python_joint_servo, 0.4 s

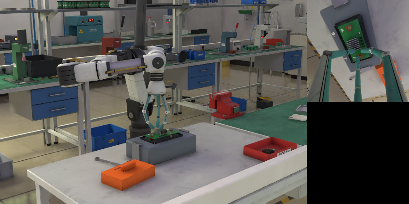R joints 100 76 -85 122 -84 97 -77, 394 -292 136, 0 0 -100, 56 -83 0, 21, tips 0 -17 199, 15 8 200, -15 8 200. Torso joints 280. Base. Camera 1605 -1598 671, -67 71 -23, 73 68 -1
arm.servo_j([1.746, 1.321, -1.481, 2.129, -1.472, 1.700, -1.347])
arm.gripper.move(0.021)
arm.move_thumb(0.000, -0.017, 0.199)
arm.move_index(0.015, 0.008, 0.200)
arm.move_middle(-0.015, 0.008, 0.200)
torso.move(0.280)
base.move(0.000, 0.000, 0.000)

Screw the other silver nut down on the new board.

arm.servo_j([1.702, 1.373, -1.439, 2.122, -1.485, 1.711, -2.433])
arm.gripper.move(0.022)
arm.move_thumb(0.000, -0.017, 0.200)
arm.move_middle(-0.015, 0.009, 0.200)
